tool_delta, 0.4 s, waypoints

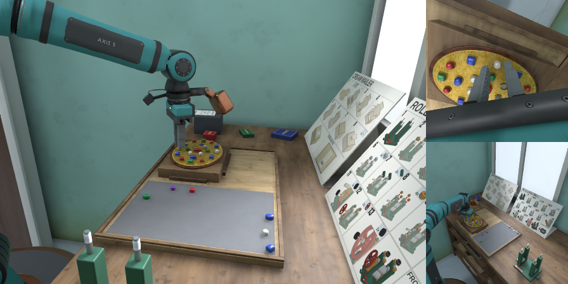R -96 310 831, 0 100 0, -39 0 92, 24. Camera 389, 1 35 94, 100 -1 0

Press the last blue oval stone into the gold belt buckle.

R478411480500500478500
